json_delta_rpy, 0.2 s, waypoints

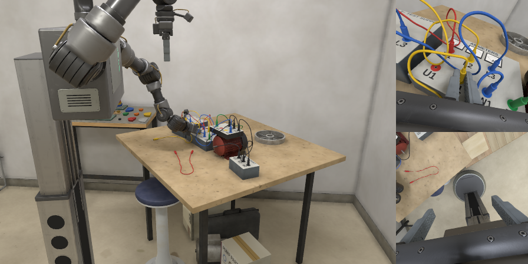R 309 50 583, 0 0 -100, 0 -100 0, 110. L 484 637 82, 66 61 -44, 68 -74 0, 10. Base. Camera 303 -1136 709, 10 94 -34, 99 -10 0

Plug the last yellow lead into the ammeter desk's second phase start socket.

{"right": {"position": {"x": 3.0, "y": 3.9, "z": -0.2}, "rotation": {"roll": -0.2, "pitch": 0.1, "yaw": 0.0}}, "left": {"position": {"x": 0.2, "y": 0.4, "z": 1.0}, "rotation": {"roll": -1.2, "pitch": 1.4, "yaw": -0.5}, "grip": 0.24}, "base": {"forward": 0.1, "left": 0.0, "turn_left": 0.0}}
